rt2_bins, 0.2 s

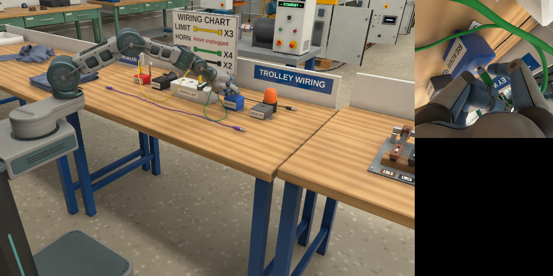R 833 -354 936, 75 -28 -60, 58 -15 80, 0, tips 0 22 127, 23 0 157, 0 -18 95, -22 0 157. Base. Camera -477 -1098 1468, 73 50 -46, 57 -82 0

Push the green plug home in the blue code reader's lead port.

0 128 128 133 129 122 127 255 128 128 128 128 128 128 128 128 128 128 128 128 128 128 128
